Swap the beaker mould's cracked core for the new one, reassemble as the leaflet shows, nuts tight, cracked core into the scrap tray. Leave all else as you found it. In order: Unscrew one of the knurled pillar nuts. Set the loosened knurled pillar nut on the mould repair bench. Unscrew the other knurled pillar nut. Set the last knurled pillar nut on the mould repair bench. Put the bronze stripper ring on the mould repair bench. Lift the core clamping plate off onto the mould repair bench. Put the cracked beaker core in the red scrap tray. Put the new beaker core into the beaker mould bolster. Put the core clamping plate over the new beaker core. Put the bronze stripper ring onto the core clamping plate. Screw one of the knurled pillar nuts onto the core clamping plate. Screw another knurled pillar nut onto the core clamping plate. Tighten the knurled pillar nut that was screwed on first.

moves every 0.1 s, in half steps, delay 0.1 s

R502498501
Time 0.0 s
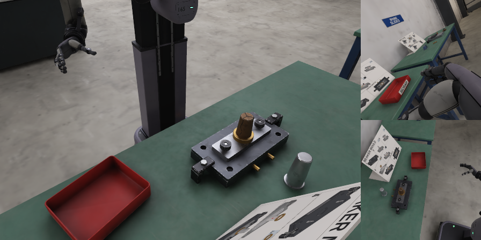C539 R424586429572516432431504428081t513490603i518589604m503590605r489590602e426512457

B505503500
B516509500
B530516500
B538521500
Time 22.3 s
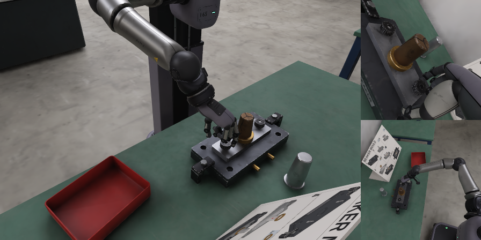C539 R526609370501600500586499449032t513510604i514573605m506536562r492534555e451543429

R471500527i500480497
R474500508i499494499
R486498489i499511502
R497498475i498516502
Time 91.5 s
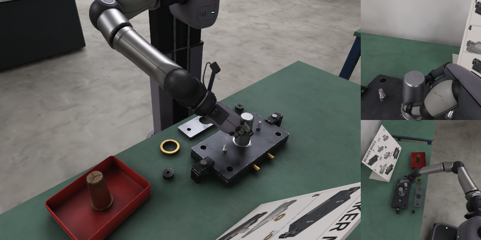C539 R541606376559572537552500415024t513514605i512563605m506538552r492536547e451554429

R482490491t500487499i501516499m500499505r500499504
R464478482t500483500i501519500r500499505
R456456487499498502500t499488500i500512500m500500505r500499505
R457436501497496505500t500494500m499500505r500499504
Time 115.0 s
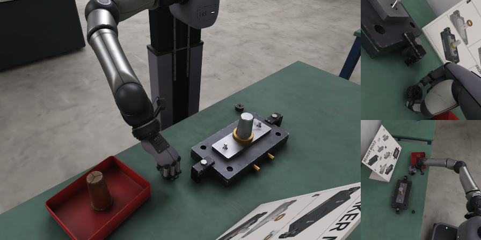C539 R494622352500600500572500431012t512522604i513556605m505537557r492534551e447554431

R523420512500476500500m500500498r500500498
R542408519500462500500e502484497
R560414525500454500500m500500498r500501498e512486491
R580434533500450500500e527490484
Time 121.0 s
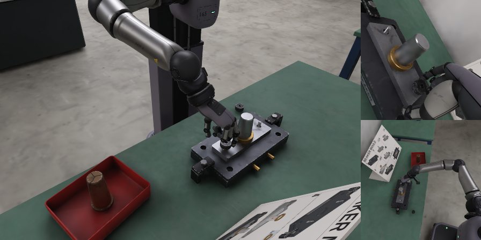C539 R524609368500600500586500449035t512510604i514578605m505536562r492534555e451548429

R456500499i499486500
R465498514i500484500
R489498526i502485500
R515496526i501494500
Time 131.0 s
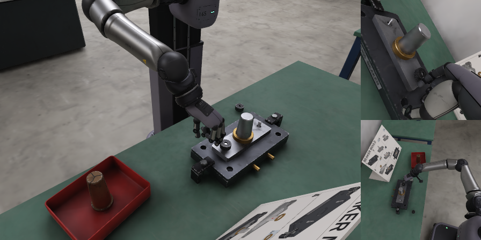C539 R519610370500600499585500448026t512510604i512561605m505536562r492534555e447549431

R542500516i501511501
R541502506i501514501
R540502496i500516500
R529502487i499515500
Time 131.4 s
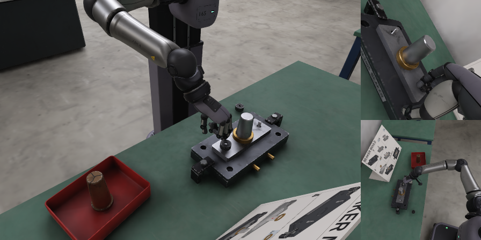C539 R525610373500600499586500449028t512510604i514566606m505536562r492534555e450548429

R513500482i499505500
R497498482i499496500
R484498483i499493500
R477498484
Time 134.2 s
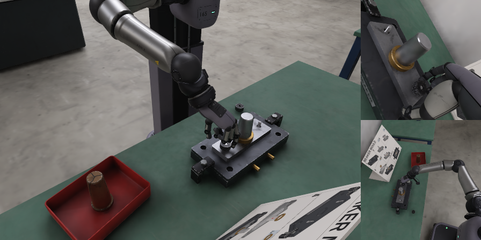C539 R526610369500600500586500449033t512510604i514574605m505536562r492534555e452549428

Ri498491499
Ri498490499
Ri498489499
R494498499500500500500t500504500i498497500
R498498496500490500500i499499500
R504500493500478500500t500504500i499499500
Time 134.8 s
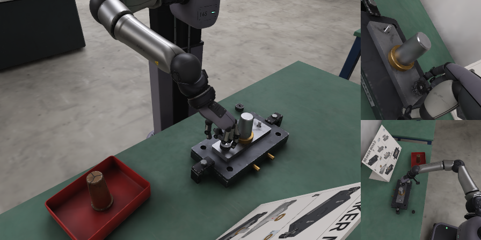C539 R525610368500600500587500450031t512512604i513575605m505536562r492534555e452549428

R512500491500470500500t501500500i500496500
R520500491500466500500t500504500i500491501m500500499r500500499
R521500492500466500500t501511499i501486500m500500497r500500498
R519500493498468499500t501516497i501483498r500500497
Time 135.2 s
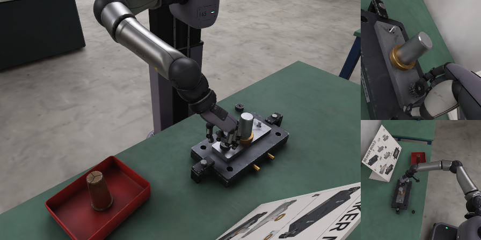C539 R527611367500600500594500467022t513517604i513567606m505537561r492534555e457551426

R512500496498478499500t501516497i501485497m500500497
Rt499493501i499501500m500500503r500500502
Rt499491501i499505501
Rt498490501m500500503
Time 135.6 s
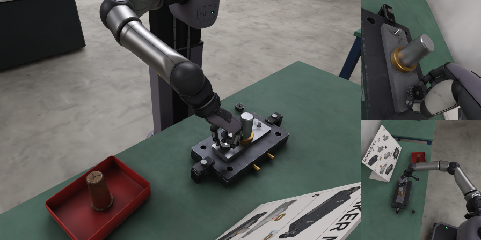C539 R529611366500600500597499476018t513519604i513562605m505536562r492533555e459552425

Rt499495500
Rt500501500i500499500
Rt500512500i500490500
Rt500513500i500488500
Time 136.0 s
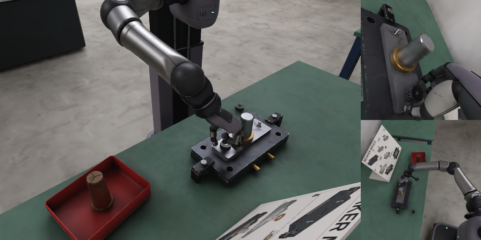C539 R529611366500600500597499476019t512517604i512562605m505536562r492534555e460552425

Rt500507500i500492500
Rt501509497i502491497m500500499r500500499
Rt502521492i504479491m500500497r500500498
Rt504532486i506470485r500500497
R501496503i505471486m500500497
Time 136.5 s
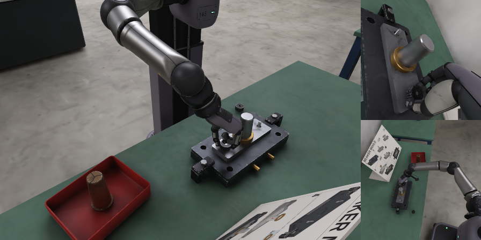C539 R529611366500600500597499476012t513522604i513556605m505536560r492534554e459552425

Rt503528489i504474489m500500497r500500498
Rt503530487i505472487r500500498
Rt503532486i505471486m500500497r500500498
Rt502524491i503477491r500500498
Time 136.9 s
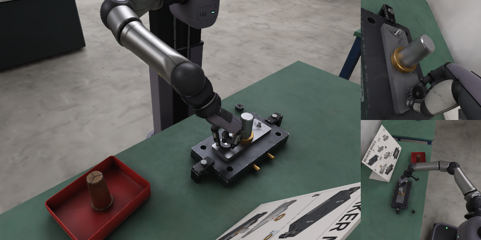C539 R529611366500600500597500476011t513523604i514556605m505537556r492534551e459552425

Rt501516495i501485495m500500497r500500498
R500496500500502500500r500500498
R500496500500514500500t502520494i503482494m500500498r500501498
R500496500500528500500t502523492i504478492m500501498
R500496500500538500500t503526490i505475490m500501499r500501499
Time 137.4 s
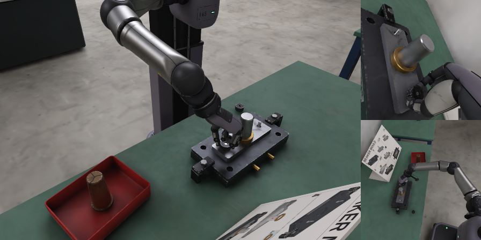C539 R529611366500600500596500472012t513522604i512556605m505537554r492534548e459551425

R501496503500542500500r500501499
R501496503500544500500t502518495i503483495m500501499e484486507
R501496503500540500500t503516495i503485495
R502496501498528499500t505520494i503482494r500501499
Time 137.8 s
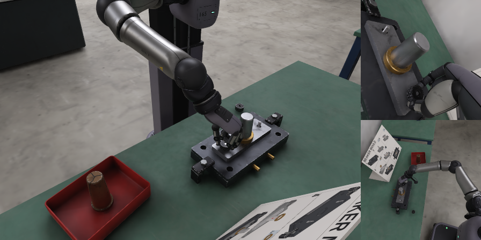C539 R529611366500600500587500451012t510522604i512556605m505538552r492535547e456549426

Rt506523492i503478492
Rt507526490i503476490m500500501
Rt508529488i505473489
Rt508532485i503471486
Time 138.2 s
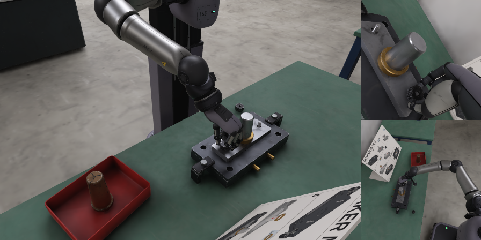C539 R529611365500600499582499443012t510523604i519555605m505538552r492536547e456548427

Rt507530487
R501496503t504515495i501485495
Rt501500500i504499500
R501496503502502501500t501498500i504501500
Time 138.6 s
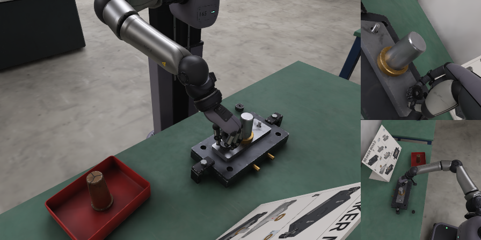C539 R529611366501600499582499443012t509522604i516556605m505538553r492536546e456548427

Rt501498500i503503500
Rt501497500i502503500
R501496503t502491500i500509501m500499502r500499502
R500482504500498500500i496508500m500499506r500498505
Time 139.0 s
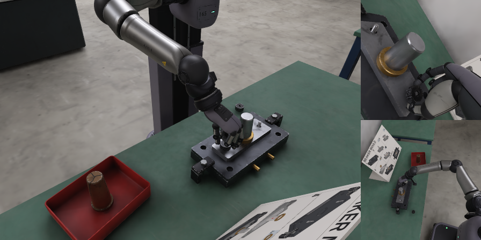C539 R529611366500600500582500442017t510519604i520559605m505538553r492536547e456548426

R501460506t502494500m500498506r500498506
R506430518500494500500t501498500i496502499m500499506r500498505
R512404533500490500500i496501500m500500504r500499504
R520396552500486500500r500500503
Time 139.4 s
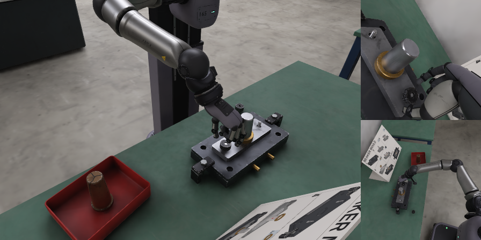C539 R529604367500600500583500444027t512512604i515566605m505536560r492534553e454545427

R526406572500482500500m500500502
R532434593499482502500m500500501
R539462611499480502500e474494515
R544482626500482500500
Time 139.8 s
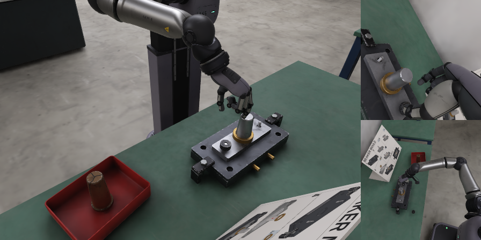C539 R534590379500600499588500452027t512512604i513567606m505536562r492534555e450541430

R547492633500482500500
R547500633500482500500
R547510630502480501500
R542534615502480501500
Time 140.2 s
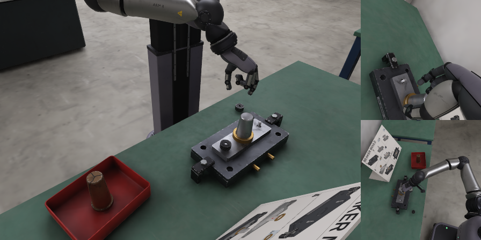C539 R541589399500600499592500461027t512512604i513567606m505536562r492534555e449540431

R534564597503480499500
R525592577501482498500
R522612563501482498500e522532483
R518610551500484500500e522538483
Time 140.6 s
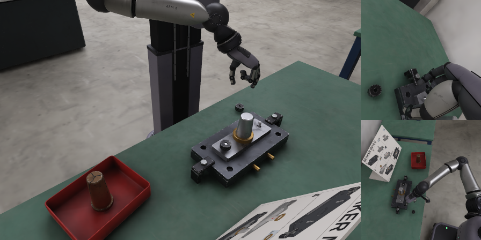C539 R546600415500600499596500471027t512512604i513567606m505536562r492534555e451542429

R514596542500486500500
R510568530500490500500
hold
hold
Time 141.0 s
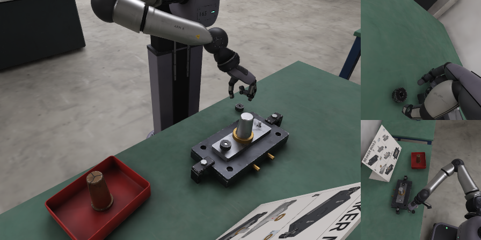C539 R548614421500600500598500478027t512512604i513567606m505536562r492534555e455547427

R502504504
hold
hold
R502514501
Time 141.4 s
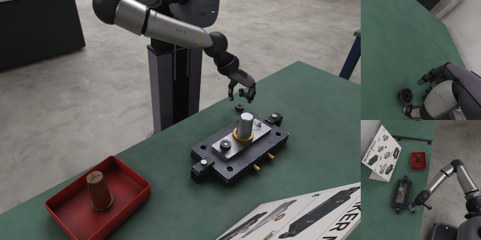C539 R549616421500600500598500479027t512512604i513567606m505536562r492534555e455547427

R503528499
R503538499
R502540501
R501528503
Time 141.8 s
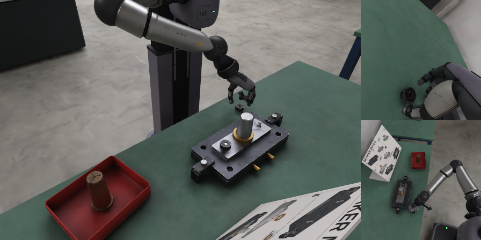C539 R549620421500600500598500479027t512512604i513567606m505536562r492534555e457549426

R501516503500498500500
hold
hold
hold
